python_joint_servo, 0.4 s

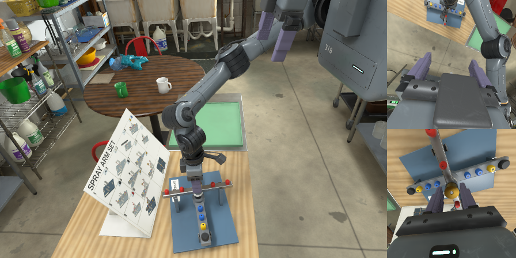R joints 63 -4 -76 46 -82 -30 141, 517 27 993, 0 -1 -100, 11 99 -1, 41. L joints 150 25 -97 127 -62 43 -155, 306 25 1454, 15 -13 -98, 1 -99 13, 94. Torso joints 625. Base. Camera 538 587 1687, -4 -78 -63, -99 12 -8
right.servo_j([1.102, -0.072, -1.327, 0.808, -1.425, -0.522, 2.463])
right.gripper.move(0.041)
left.servo_j([2.613, 0.436, -1.692, 2.208, -1.086, 0.750, -2.707])
left.gripper.move(0.094)
torso.move(0.625)
base.move(0.000, 0.000, 0.000)

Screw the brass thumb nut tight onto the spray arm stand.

right.servo_j([1.194, -0.064, -1.552, 0.861, -1.355, -0.313, 1.727])
